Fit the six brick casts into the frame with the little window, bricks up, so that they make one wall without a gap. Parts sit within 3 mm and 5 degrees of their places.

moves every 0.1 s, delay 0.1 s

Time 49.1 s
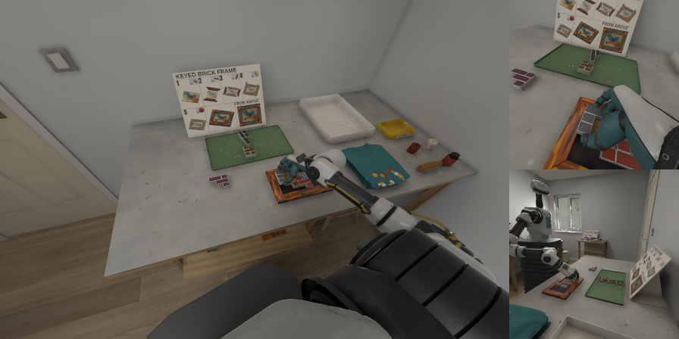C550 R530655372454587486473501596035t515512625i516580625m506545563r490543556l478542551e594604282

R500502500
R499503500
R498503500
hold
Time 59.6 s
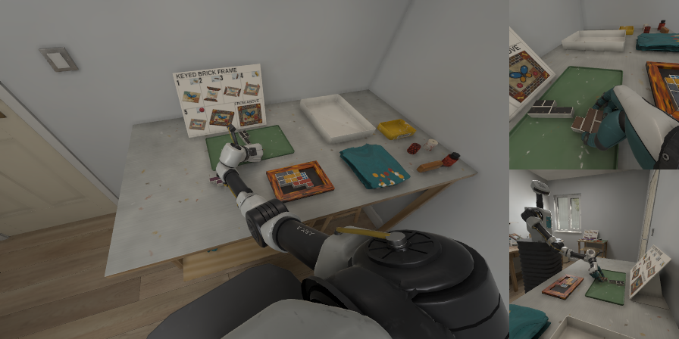C550 R497659411483577562596500526029t515515624i515575625m506544566r490541558l479540553e510613301

R515469490500502498500m500501498r500501498
R528468484501504495500
R538470479503508491500
R543472478504511487500m500501499r499501499l500501500
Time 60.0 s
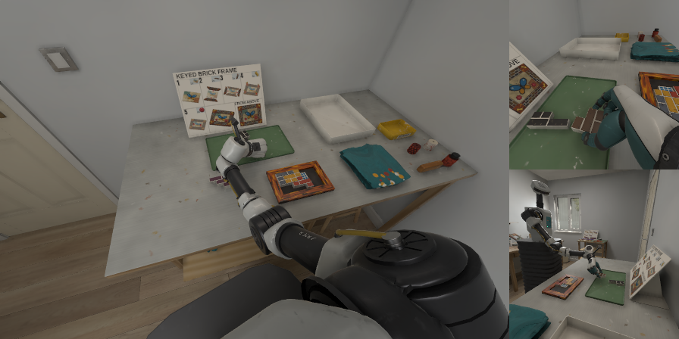C550 R505647407489577563597496523030t515515624i515575625m506544563r490542556l478541551e514619295

R544477477504511486500
R545482476503510487500
R547489474502507492500
R548495471501503497500
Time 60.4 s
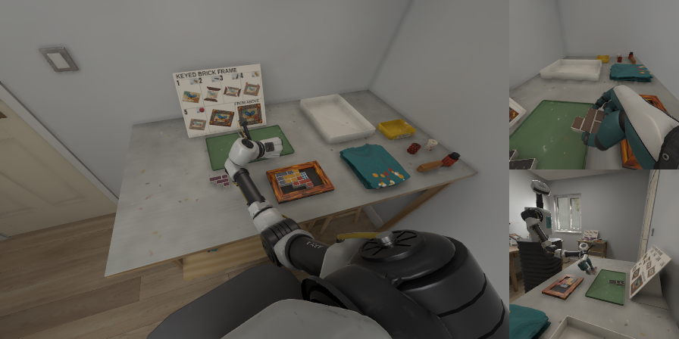C550 R524639398511574567597478509030t515515624i515575625m506545562r490543556l478542551e523624289

R549502469500498503500
R548507468499494507500
R548511468498491509500
R546513468497490510500
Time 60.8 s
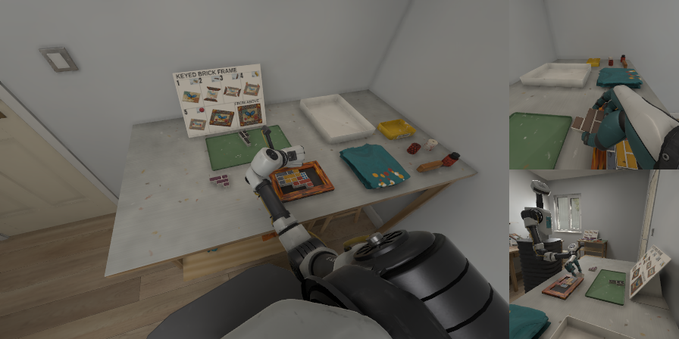C550 R543641386504575567598483513030t515515624i515575625m506545562r490543556l478542551e547630276

R542513470497491510500
R537511473497493509500
R531510478498495506500
R526509482498496504500
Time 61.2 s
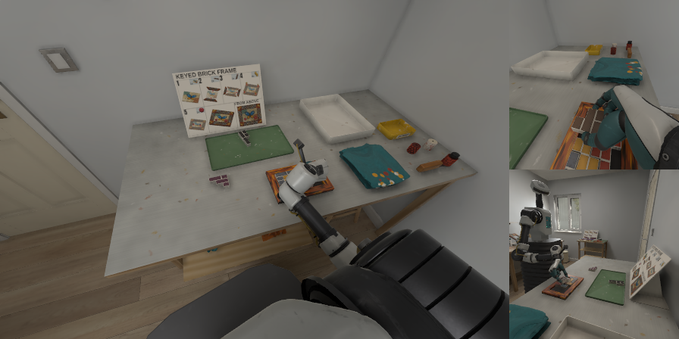C550 R559647375486576563597497525030t515515624i515575625m506545562r490543556l478542551e578621266

R519509487
R512508491
R505505495
hold
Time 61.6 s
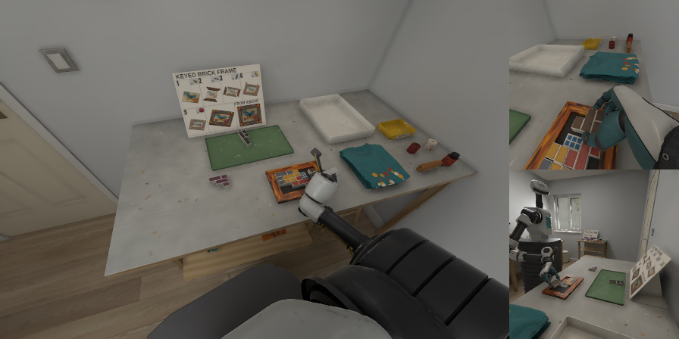C550 R566651370482577562596500528030t515515624i515575625m506545562r490543556l478542551e589615263

hold
hold
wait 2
R498499501
R498499502
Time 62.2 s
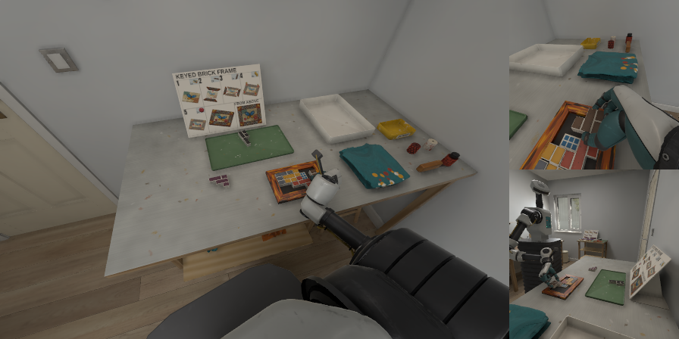C550 R566651370482577562596500527030t515515624i515575625m506545562r490543556l478542551e588615263

hold
hold
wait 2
R499499499501500501500
R499500499
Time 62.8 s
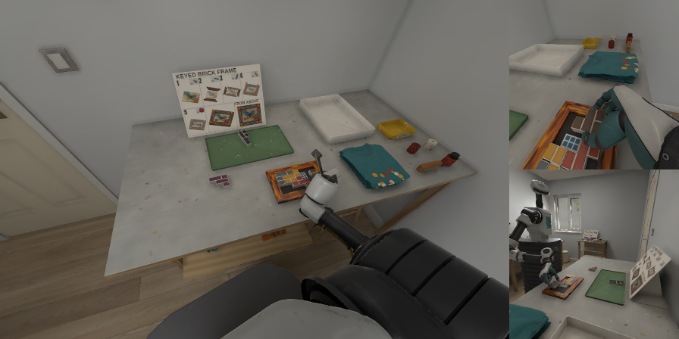C550 R566652370482577562596500527030t515515624i515575625m506545562r490543556l478542551e588615263

R499502499501500500500
R499503500
R499504500
R498503500
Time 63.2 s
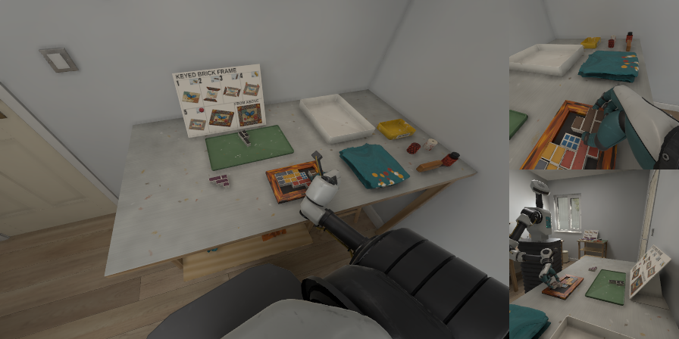C550 R566653370482576563596500527030t515515624i515575625m506545562r490543556l478542551e587616262

R498502499
R497501499
R497501499
R498500500500500502500
